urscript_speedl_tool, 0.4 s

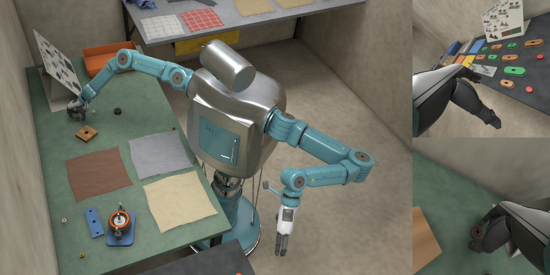R -628 1497 1511, 0 100 0, -97 0 23, 30, tips 15 16 124, 15 78 125, 7 44 74. L 291 1230 683, 0 100 0, 12 0 99, 96, tips 15 12 123, 21 -106 124, 4 -106 125. Base. Camera 1512, 2 73 68, 100 -3 0

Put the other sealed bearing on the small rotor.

speedl(in_tool([0.000, 0.000, -0.002, 0.00, 0.00, 0.00]), a=5) # right
rq_move(193) # right
set_thumb([0.000, 0.012, 0.000]) # right
set_index([0.002, -0.014, 0.000]) # right
set_middle([0.000, 0.000, 0.000]) # right
speedl(in_tool([0.000, 0.000, 0.000, 0.00, 0.00, 0.00]), a=5) # left
rq_move(0) # left
set_thumb([0.000, 0.000, 0.000]) # left
set_index([0.000, 0.000, 0.000]) # left
set_middle([0.000, 0.000, 0.000]) # left
set_base([0.000, 0.000, 0.000])
